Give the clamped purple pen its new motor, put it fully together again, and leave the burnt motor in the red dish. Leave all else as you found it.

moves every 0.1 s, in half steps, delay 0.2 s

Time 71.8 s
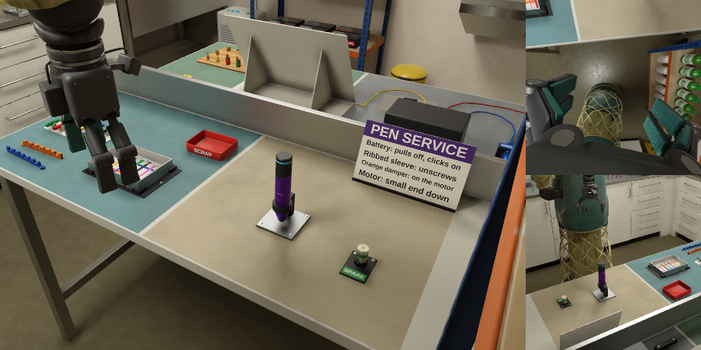C534 R446585376501600500559500419112e449479267

hold
B501500505
B505500518
R499500504 B510500535
B515501549
R499502506 B518501559
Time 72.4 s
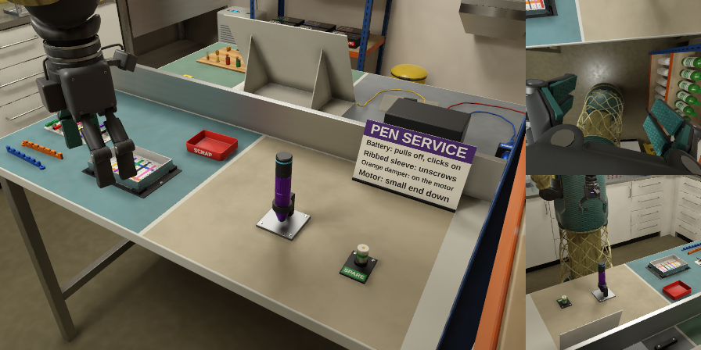C534 R443585381501600501562500422112e450479270

B519501564
R496500499 B518501564
B517501559
B515501549
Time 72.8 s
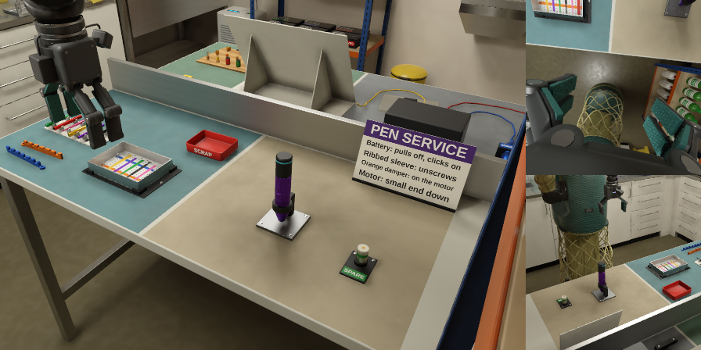C534 R429585405501600501576500434112e456479295

B511500536
R502498498 B506500518
hold
R503498494
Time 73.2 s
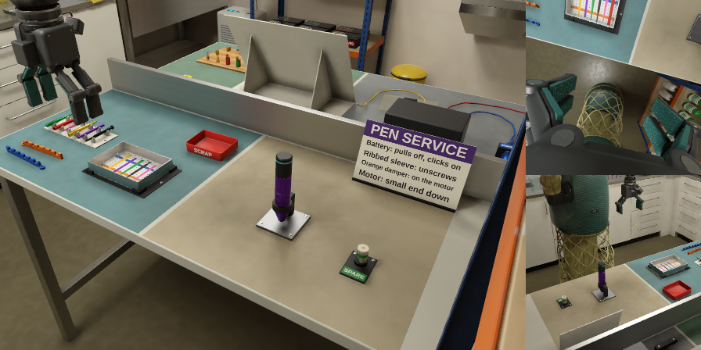C534 R415586421501600500584499445112e457479318

hold
hold
R498500502
hold
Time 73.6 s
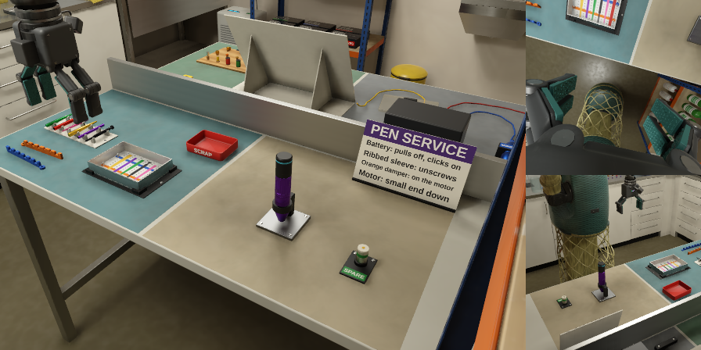C534 R416585421501600501584500445112e457479319

hold
hold
R510502501500510500460
R522502503500524500460
R542504505500546500460
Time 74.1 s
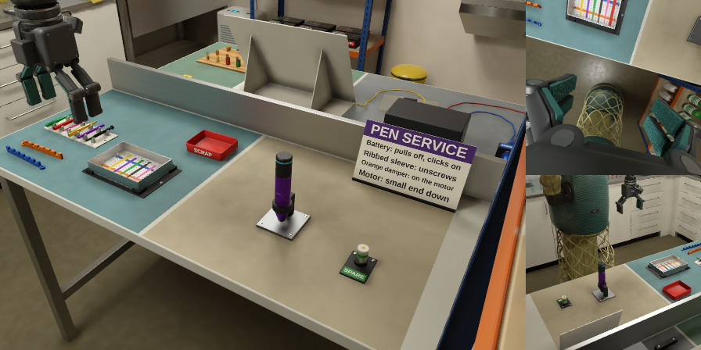C534 R416585421501600501584500445112e457479319

R564508506500568500460e479486491
R584510509500584500479e475486493
R595510510500594500500e468484500
R599512511498598498500e463486507
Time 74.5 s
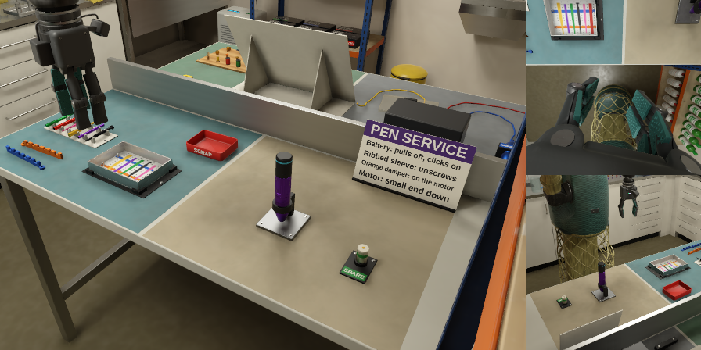C534 R425586422500600501560500420058e454477318

R601512511498600498500e462490515
R601512513500600498500e463494523
R601512513500598498500e464496530
R601512511498598498500e467502538
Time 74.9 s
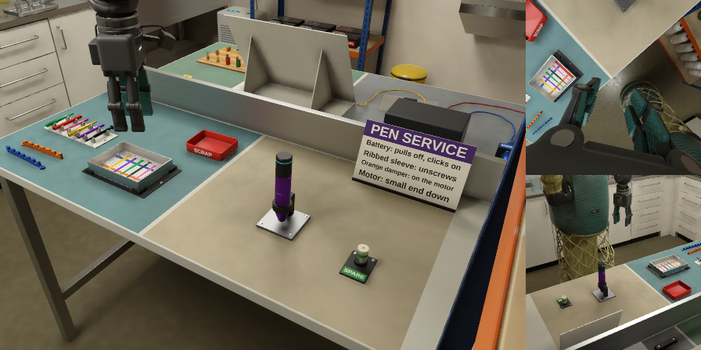C534 R447589424500600500490500400052e447474319

R599514511498598498500e470506545
R601514511500598498500e474512549
R601514511500600498500e477518554
R601516511498600498500e482524560
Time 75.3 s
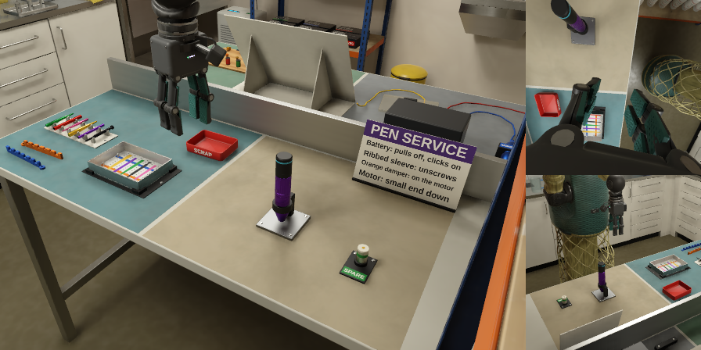C534 R467591426500600500431499428052e441475327

R599520513498596498500e490530563
R595528512500586498500e487538573
R593536510500572498500e473548587
R578538508500550498500e480548580
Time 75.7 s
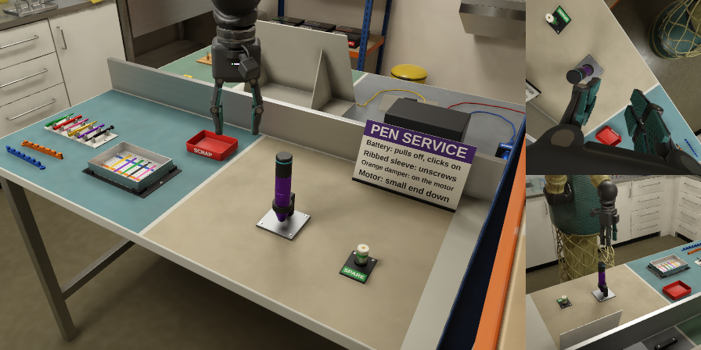C534 R492594429499600500400499505052e438480339

R558540507500528498500
R538532503500512498500
R522524501
hold
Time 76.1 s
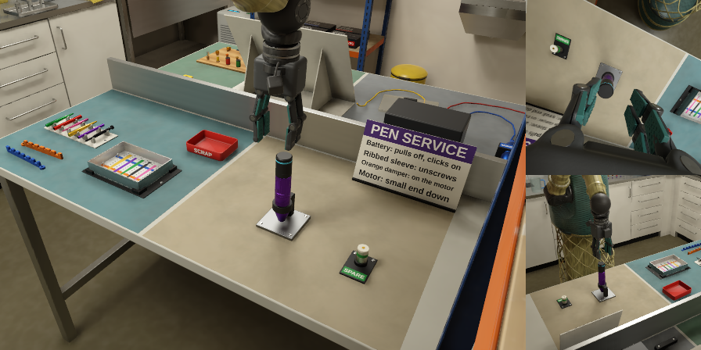C534 R510602431499600500411499545052e436490355

R498502502
hold
hold
hold
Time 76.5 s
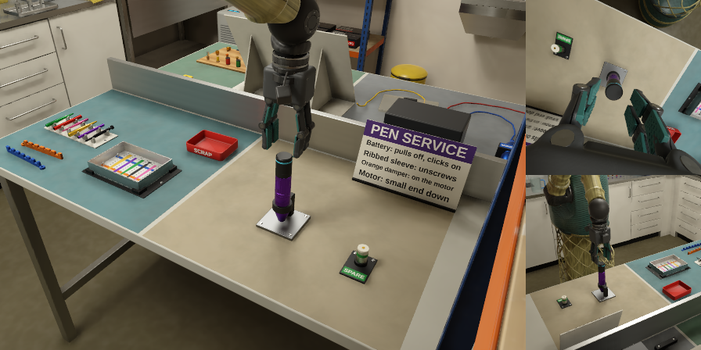C534 R513605431500600500411500546052e438492356

R500500500
R500500500
R500508500
R500522498
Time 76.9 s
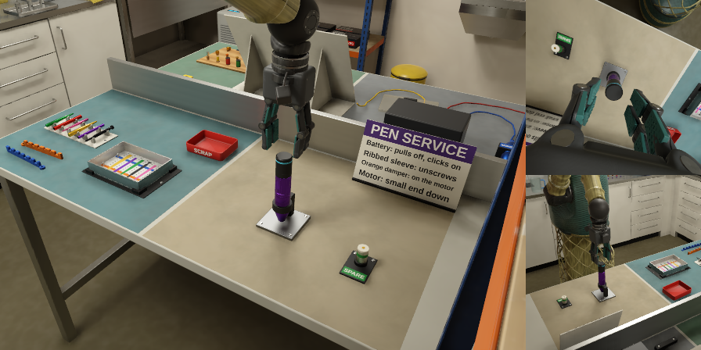C534 R513605431500600500411500546052e438492356

R498540498
R498550498
R498542500
R498526500
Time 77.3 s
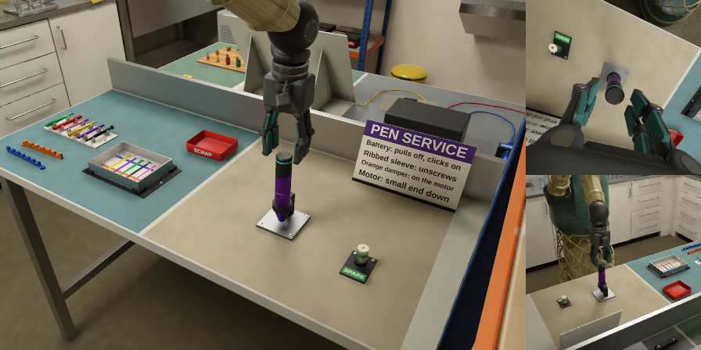C534 R513610431500600500411500546052e439493358

R498512500
hold
hold
R500500500500500500468
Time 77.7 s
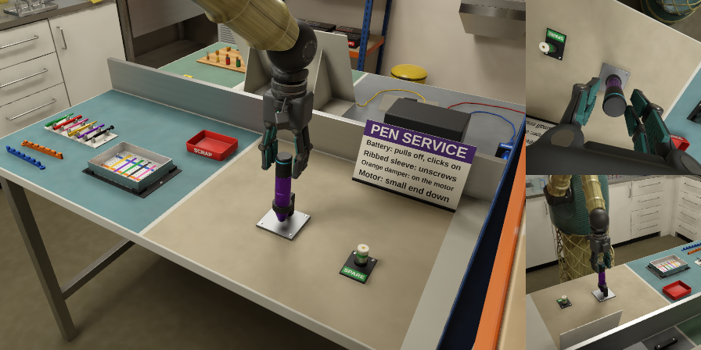C534 R513617431500600500411500546052e440496360

hold
hold
hold
R502498498
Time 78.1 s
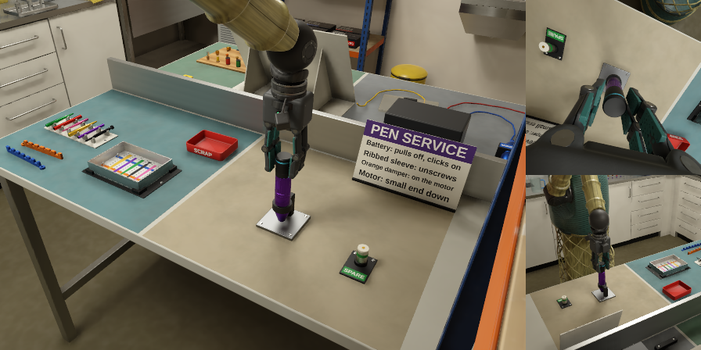C534 R512617431500600500411500546030e440496360

R502490500
R502482500
R502468500
R504456501
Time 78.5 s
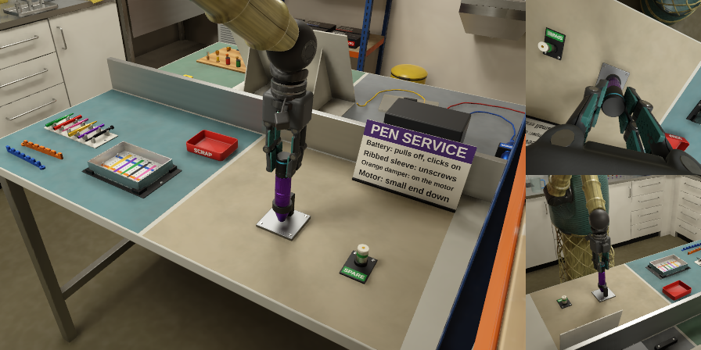C534 R512617431500600500411500546029e440496360

R513446506500500498500
R524460515
R548478532500502500500
R567490543500504500500e530548536
